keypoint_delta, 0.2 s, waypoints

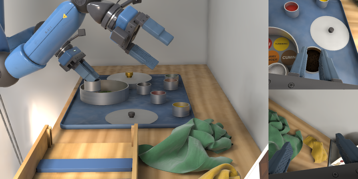R 56 210 1065, 79 57 -24, 31 -69 -65, 94. L -147 376 1468, 71 69 -16, -22 0 -97, 28. Camera 491, -1 27 96, 100 2 0

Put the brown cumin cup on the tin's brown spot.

R500500500 L519503533505500506501500516
